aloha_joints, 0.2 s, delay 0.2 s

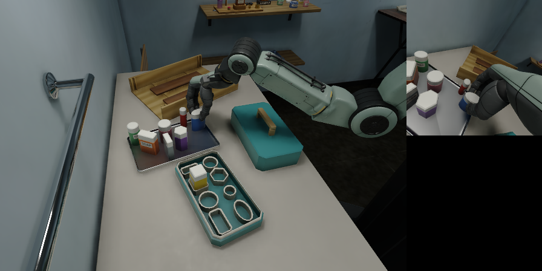R joints 24 21 94 -19 -82 44, 646 -299 73, 16 6 -98, 38 -93 0, 25, tips 20 32 149, 31 76 150, 8 76 150, -13 48 80. Torso joints 634. Base. Camera 739 336 553, -13 -73 -67, -99 17 0
[0.418, 0.373, 1.638, -0.328, -1.425, 0.776, 0.21, 0.020, 0.032, 0.149, 0.031, 0.076, 0.150, 0.008, 0.076, 0.150, -0.013, 0.048, 0.080, 0.634, 0.000, 0.000, 0.000]

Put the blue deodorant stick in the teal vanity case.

[0.417, 0.377, 1.656, -0.325, -1.444, 0.766, 0.06, 0.021, 0.053, 0.143, 0.029, 0.068, 0.147, 0.008, 0.066, 0.146, -0.013, 0.048, 0.076, 0.634, 0.000, 0.000, 0.000]
